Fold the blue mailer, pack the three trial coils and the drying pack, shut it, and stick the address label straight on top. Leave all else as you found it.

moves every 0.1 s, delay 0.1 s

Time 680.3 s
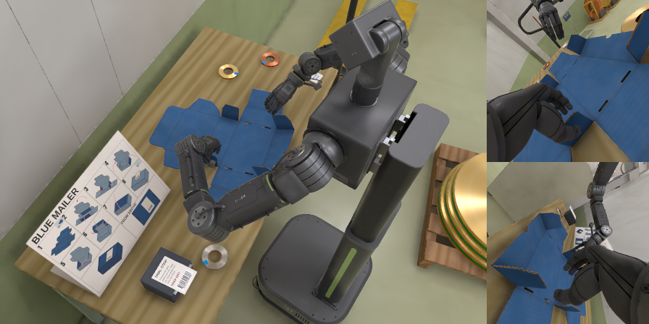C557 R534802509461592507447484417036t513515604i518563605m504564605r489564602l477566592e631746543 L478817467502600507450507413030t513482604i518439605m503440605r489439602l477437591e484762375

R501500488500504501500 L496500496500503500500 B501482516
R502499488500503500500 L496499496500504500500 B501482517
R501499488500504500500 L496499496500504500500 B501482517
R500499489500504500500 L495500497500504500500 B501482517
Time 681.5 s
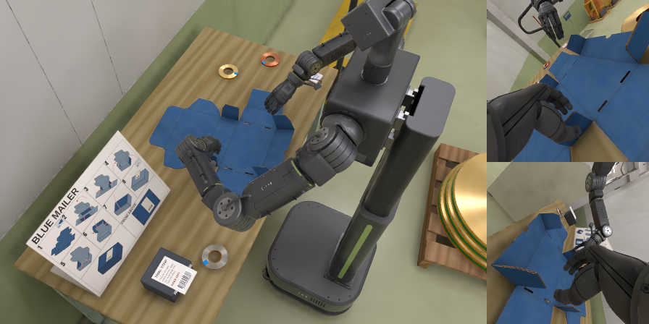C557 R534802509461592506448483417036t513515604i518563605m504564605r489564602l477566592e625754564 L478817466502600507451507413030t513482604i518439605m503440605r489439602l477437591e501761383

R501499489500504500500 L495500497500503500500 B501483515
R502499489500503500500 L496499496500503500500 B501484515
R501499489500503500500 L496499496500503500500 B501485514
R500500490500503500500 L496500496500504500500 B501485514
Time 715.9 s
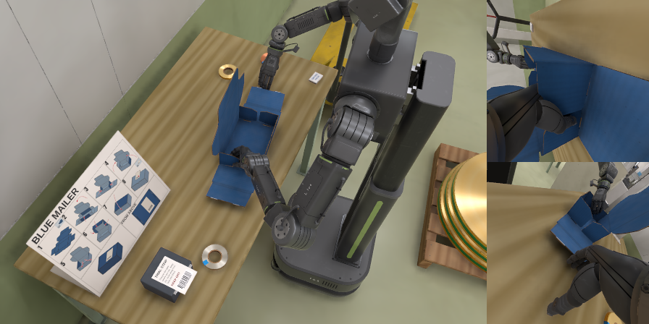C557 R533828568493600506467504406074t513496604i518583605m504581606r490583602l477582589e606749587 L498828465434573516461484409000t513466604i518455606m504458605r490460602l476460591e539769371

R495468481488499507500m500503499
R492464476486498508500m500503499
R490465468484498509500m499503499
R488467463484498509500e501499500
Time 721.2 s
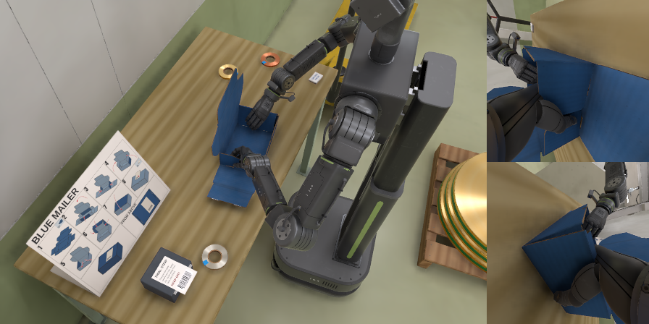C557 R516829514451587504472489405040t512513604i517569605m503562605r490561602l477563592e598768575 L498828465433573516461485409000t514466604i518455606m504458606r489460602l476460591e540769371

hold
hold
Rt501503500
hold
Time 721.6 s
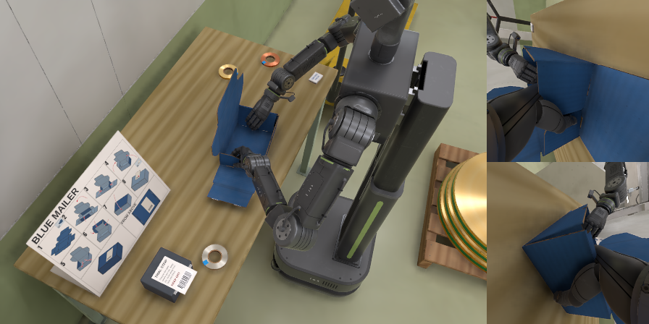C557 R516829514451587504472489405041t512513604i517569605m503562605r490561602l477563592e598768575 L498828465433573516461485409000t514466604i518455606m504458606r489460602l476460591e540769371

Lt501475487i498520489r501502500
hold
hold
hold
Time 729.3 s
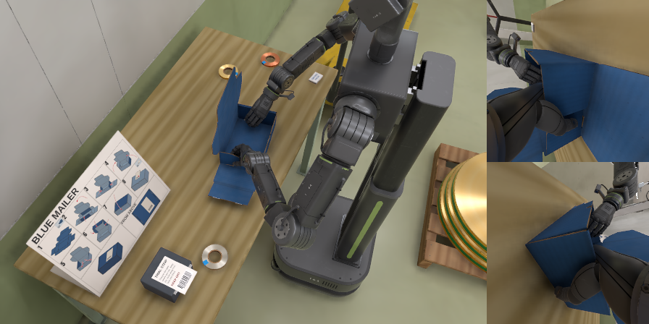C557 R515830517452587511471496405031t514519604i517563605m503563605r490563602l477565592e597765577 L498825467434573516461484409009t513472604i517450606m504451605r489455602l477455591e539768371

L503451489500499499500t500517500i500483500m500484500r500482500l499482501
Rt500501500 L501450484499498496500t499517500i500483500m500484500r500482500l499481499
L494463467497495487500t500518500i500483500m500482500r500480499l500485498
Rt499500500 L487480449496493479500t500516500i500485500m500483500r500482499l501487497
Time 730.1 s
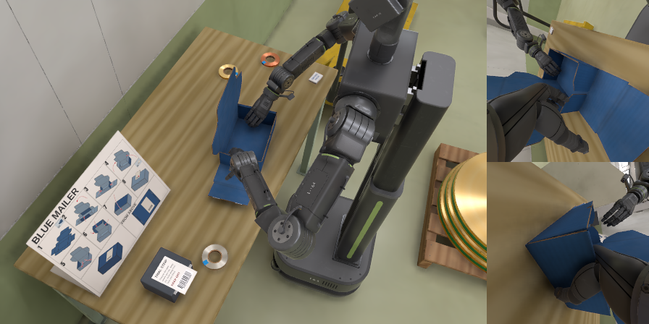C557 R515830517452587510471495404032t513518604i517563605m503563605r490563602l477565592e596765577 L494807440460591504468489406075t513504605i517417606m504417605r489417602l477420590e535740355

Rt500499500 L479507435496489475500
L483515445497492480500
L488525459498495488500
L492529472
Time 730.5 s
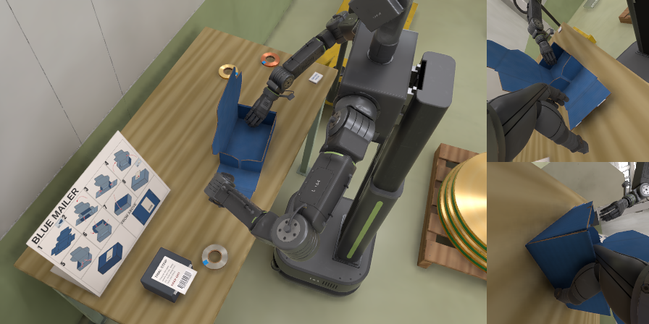C557 R515830517452587510471495404033t513517604i517563605m503563605r490563602l477565592e596765577 L488811419487599496476493403075t512504605i517417606m504417605r489417602l477419590e536737353

Rt499499500 L496523484
hold
L500504498
hold
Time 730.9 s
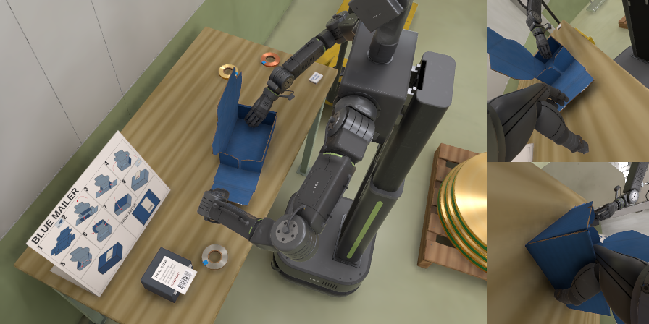C557 R515830517452587510471495404034t512516604i517563605m503563605r490563602l477565592e596765577 L487818413490599496477494403075t512504605i517417606m504417605r489417602l477419590e536739354

hold
L500507500
L500514500
Rt501500500 L500520500
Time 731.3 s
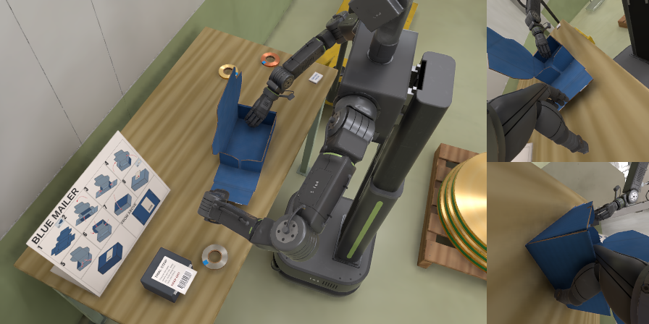C557 R515830517452587510471495404035t512516604i517563605m503563605r490563602l477565592e596765577 L487818413490599495477493403075t512504605i517417606m504417605r489417602l477419590e536739354

L500521501
Rt501501500 L500522501
L500520501
Rt500501500 L501514503501501500500
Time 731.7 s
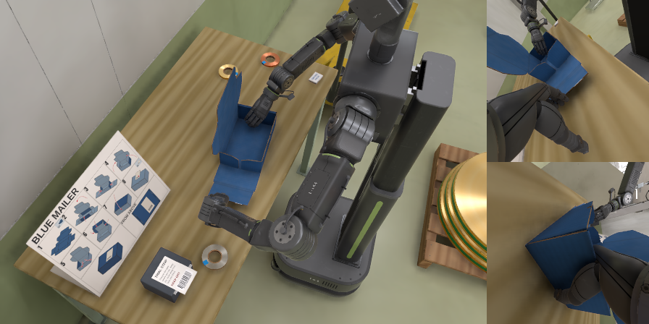C557 R515830517452587510471495404035t513515604i517563605m503563605r490563602l477565592e596765577 L486825413490599495477493403075t512504605i517417606m504417605r489417602l477419590e535744356

L502504505502501499500
L503490509506501499500
L504477513511501499500m500496500
L506468519515501499500m500494499
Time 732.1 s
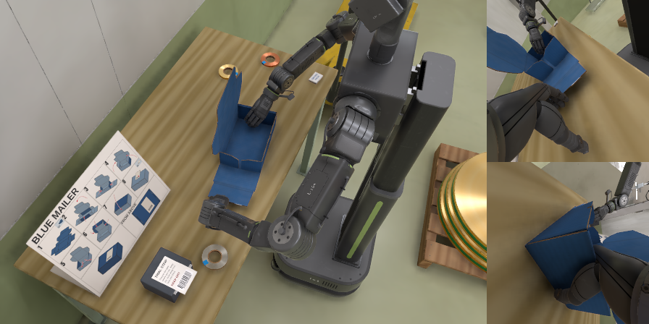C557 R515830517452587510471495404034t513516604i517563605m503563605r490563602l477565592e596765577 L487827414491600500477497403072t512504605i517417606m503422606r489417602l477419590e535746357

L508464525517502499500m500493499
L510464533517502499500m500494499
L511466538518503499500
L512470543517503500500
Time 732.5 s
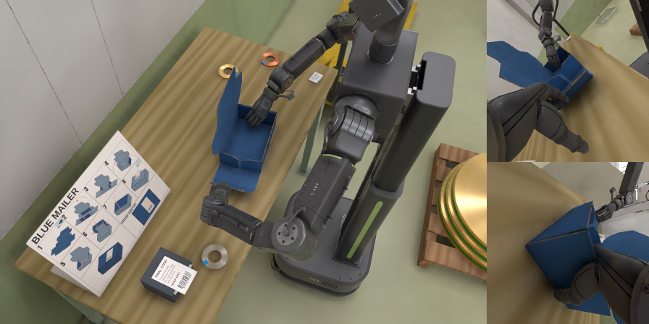C557 R515830517452587510471495404034t513516604i517563605m503563605r490563602l477565592e596765577 L489816424492598518475516405075t512504605i517417606m503417605r489417602l477419589e537743355

L513474544517502501500
L513479546516502502500
Rt499501500 L513484546514502502500e498515508
L513490547513503503500e496519512
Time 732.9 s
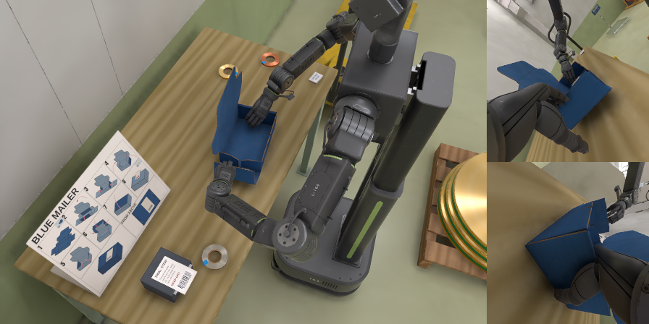C557 R515830517452587510471495404034t513516604i517563605m503563605r490563602l477565592e596765577 L493807439491592537472534410075t512504605i517418606m503415605r489417602l477419589e537747356

L513495547511502503500m500501500
L514502547509502504500i501498499m500503500
L514507546506501504500
L512513541504501505500
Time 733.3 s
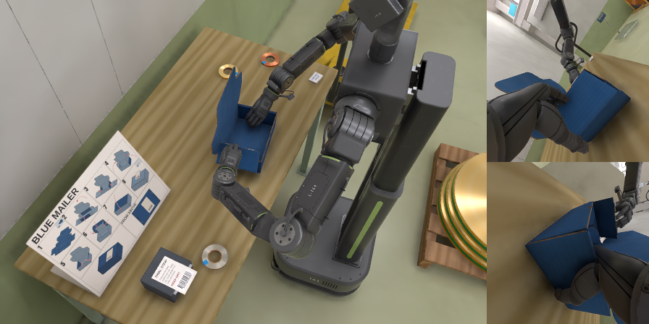C557 R515830517452587510471495404034t512516604i517563605m503563605r490563602l477565592e596765577 L497805455489587549468543416075t512504605i518417605m503416605r489417602l477419589e536755362

Rt501500500 L510518534502500506500
L508521524500499507500
L506522515498499507500
L504521507494497508500i500503501
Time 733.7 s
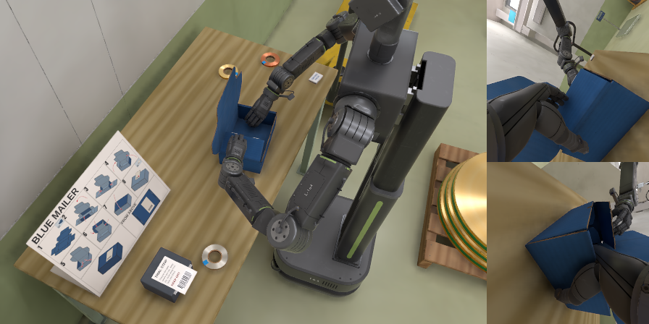C557 R515830517452587510471495404034t513516604i517563605m503563605r490563602l477565592e597765577 L500811466483585551465543417076t512504605i518415605m503417605r489417602l477419589e535762367

L503519503491496508500e493496502
Rt500499501 L502513501e492493500
Li500502500e494495500
hold
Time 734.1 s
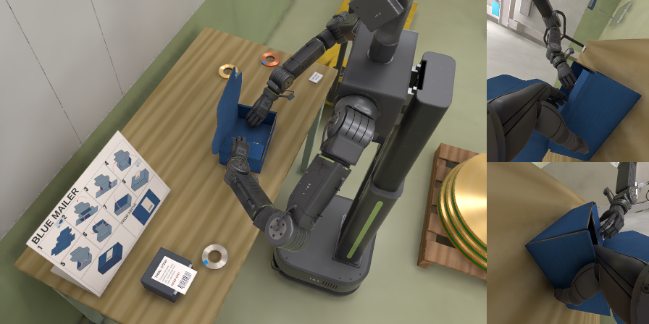C557 R515830517452587510471495404034t513516605i517563605m503563605r490563602l477565592e596765577 L500817468475587544465534413076t512504605i517416605m503417605r489417602l477419589e534761368

Rt500501500 L501501500499500501500
hold
Li501502501
Rt500501499 L500500500
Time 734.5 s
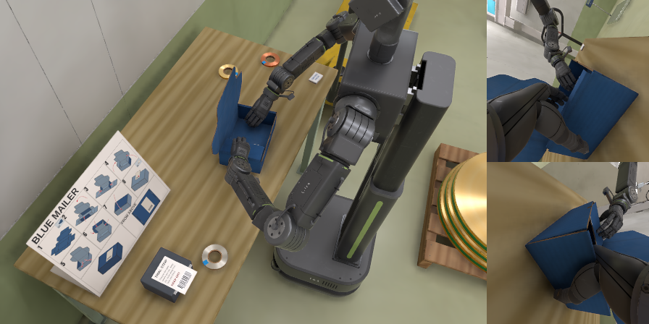C557 R515830517452587510471495404035t513515605i517563605m503563605r490563602l477565592e596765577 L501818467474587543465533412075t512504605i517416605m503417605r489417602l477419589e533761368

Lt500498500i501503501m500504501r500503500l500503501
L500504501498499502500t500492500i500501500m500509500r500509500l500509502
L501507502496499505500t500489500m500512500r500513500l500511502
L501510503494498507500t500490500m500512500r500513500l500505500
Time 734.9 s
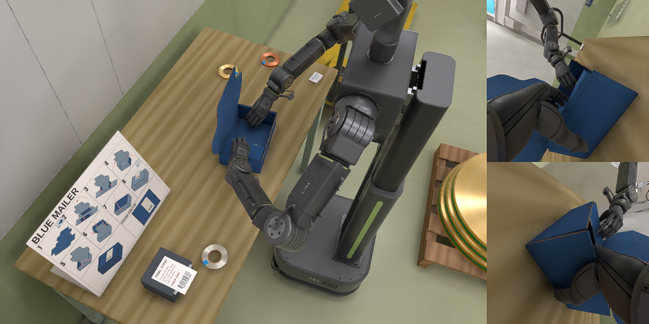C557 R515830517452587510471495404034t513516604i517563605m503563605r490563602l477565592e596765577 L500818467474587542465532412070t513501605i518417605m503421605r489420602l477424591e533761368

L502510502493497508500t500491499m500499500r500505500
L503510501493496508500t500497500i500505501m500499500r500498500l499494499
L503510501494496508500m500499500
L503510500495497507500t500496500i500509500m500506500r500499500l500499500
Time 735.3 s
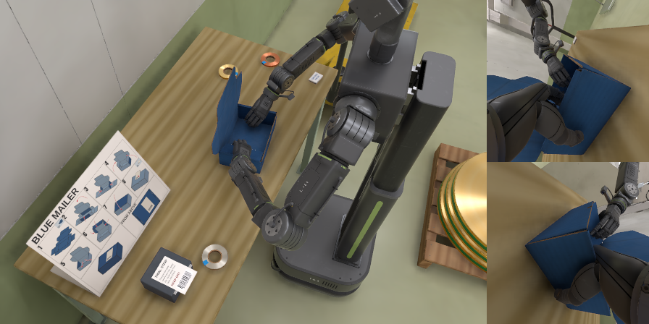C557 R515830517452587510471495404034t513516604i517563605m503563605r490563602l477565592e597765577 L501822468464587534466521408056t513490605i517419606m503425605r489429602l477427592e532761369

L501510499496497507500r500503500l500504500
L499515495496497505500m500504500r500504500l500505500
R500505500 L497520493496497504500t500496499i500506500m500505499r500505500l500505500
L497519496497498502500t500496499i500506500m500505499r500505500l500504500
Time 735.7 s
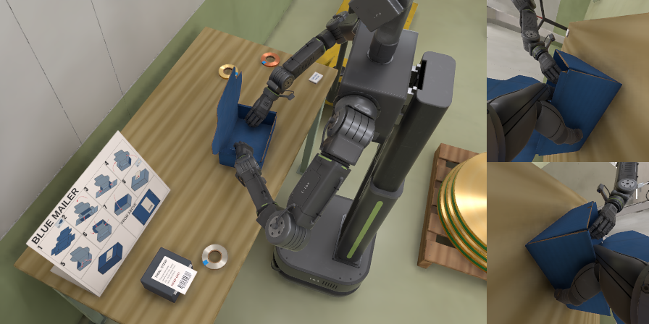C557 R515830517452587510471495405034t513516604i517563605m503563605r490563602l477565592e596765577 L501826467457586528468515406047t513487604i517425605m503430605r489431602l477430592e535764369

L499515502t500496500i500506500m500505500r500504500l500504500
L501513504t500495500i500506500m500505500r500504500l500503500
L501514506t500505501m500500501r500498500l500498500
L500514505
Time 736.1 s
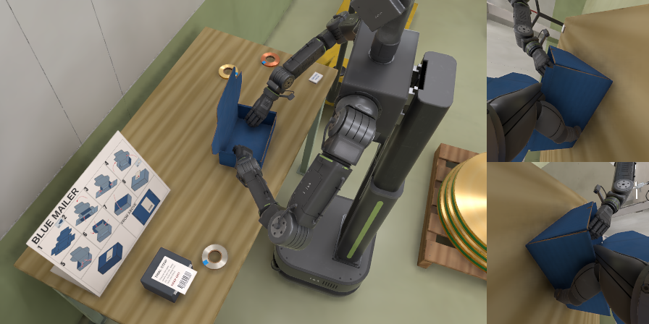C557 R515830517452587510471495405034t513516604i517563605m503563605r490563602l477565592e596765576 L501828467457587525470513406036t513483604i517432605m503435605r489436602l477434592e536766371

L500515504500500502500t500506500
hold
Rt500500501 Lt500500499
Lt500499500
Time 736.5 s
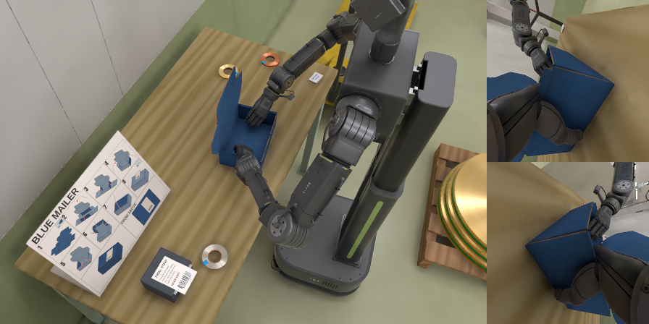C557 R515830517452587510471495404034t513516604i517563605m503563605r490563602l477565592e596765576 L501829469458587524470512405043t512489605i517434605m503434606r489433602l477431592e536767372

hold
hold
Lt500499500
Rt500501499 Lt500498500
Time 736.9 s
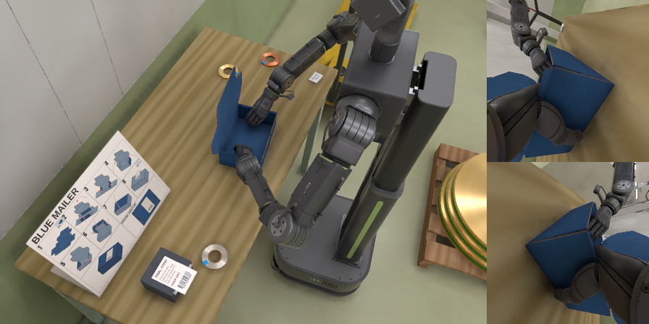C557 R515830517452587510471495405035t512515605i517563605m503563605r490563602l477565592e596766576 L501829469458588524470511405043t512489604i517434605m503434606r489433602l477431592e536767372

hold
hold
hold
Lt501498500
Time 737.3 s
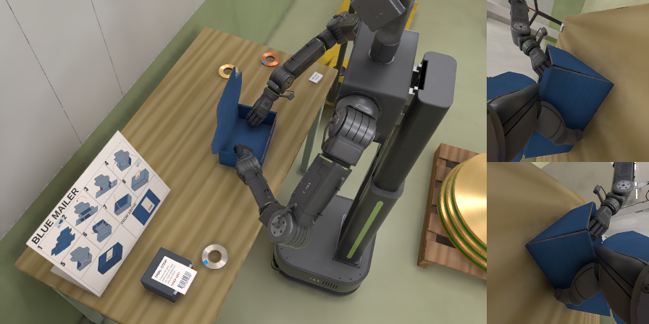C557 R515830517452587510471495404034t513516604i517563605m503563605r490563602l477565592e596766576 L501829469458587524470511405042t512489604i517434605m503434606r489433602l477431592e536767372

Lt501499500i500502500m500503500r500502500l500503500
L498506500i500508500m500508500r500508500l500509500
L498500498i500512500m500512500r500512500l500512500
L497496495501500503500t500493499i500502499m500500499r500505500l500504500
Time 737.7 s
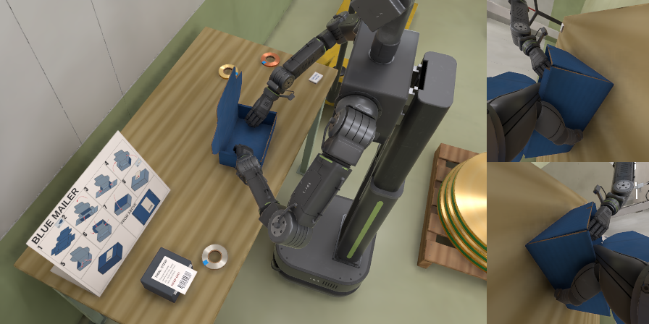C557 R515830517452587510471495404034t513516604i517563605m503563605r490563602l477565592e596766576 L501829468458588523470511405038t513488604i517437606m503439606r489438602l477437592e536767372

L496493491499498504500t501477495i500506498m500500498l500499500
L497493489497497504500t503465489i500512496m501503497
L498495490496497503500t503467488i500518495m501507498
L499497494496497502500t503471488i499520494m500510498r500501500l500501500
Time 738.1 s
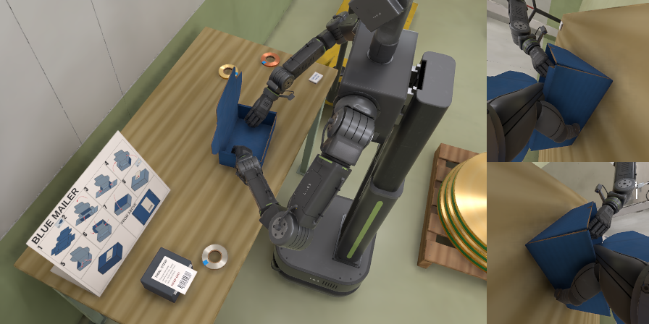C557 R515830517452587511471496405034t513516604i517563605m503563605r490563602l477565592e597766576 L500827465454587520472507404016t514472602i517445604m504443603r489441602l477439592e538767370

L499499496497498502500t502476489i499518494m500509499r500506500l500507500
L499499497t502476488i499520492m500510498r500509500l500509500
Rt500500501 L500500497500500501500i500518493m500509498r500509500l500509500
L500503499501501500500t501482492i501511497m500507498r500506500l500506500
